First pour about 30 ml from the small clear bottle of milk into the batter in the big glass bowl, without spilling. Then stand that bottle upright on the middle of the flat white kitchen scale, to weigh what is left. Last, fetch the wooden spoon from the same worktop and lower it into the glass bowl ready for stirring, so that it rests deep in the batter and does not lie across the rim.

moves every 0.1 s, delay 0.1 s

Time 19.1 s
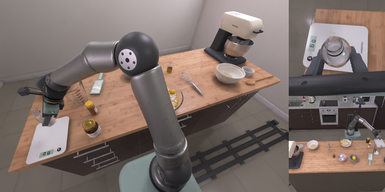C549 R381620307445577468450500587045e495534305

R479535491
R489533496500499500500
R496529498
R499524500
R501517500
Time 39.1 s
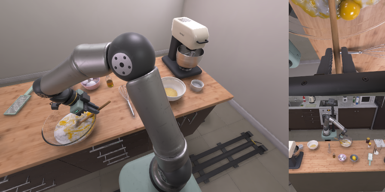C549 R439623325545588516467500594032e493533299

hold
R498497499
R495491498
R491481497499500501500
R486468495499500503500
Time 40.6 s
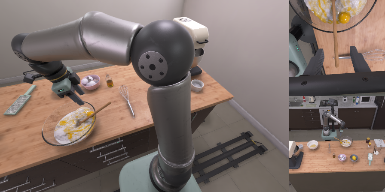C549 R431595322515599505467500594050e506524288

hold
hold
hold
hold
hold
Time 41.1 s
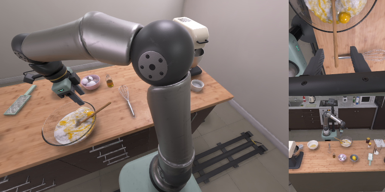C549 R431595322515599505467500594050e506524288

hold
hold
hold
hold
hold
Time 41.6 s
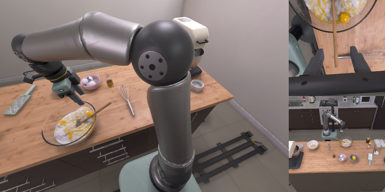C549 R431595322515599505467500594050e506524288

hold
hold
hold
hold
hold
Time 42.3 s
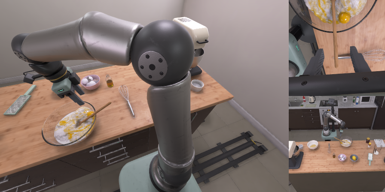C549 R431595322515599505467500594050e506524288

hold
hold
hold
hold
hold
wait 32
done
